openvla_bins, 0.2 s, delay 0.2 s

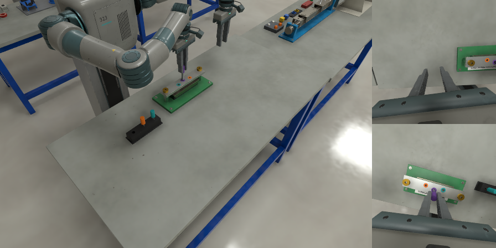R -16 -260 1157, 1 66 75, -61 60 -52, 18. L 184 -422 1265, 1 65 76, -64 58 -50, 40. Base. Camera 843, 0 -66 -75

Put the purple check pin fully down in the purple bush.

128 131 132 128 128 128 17 128 128 128 128 128 128 81 128 128 128
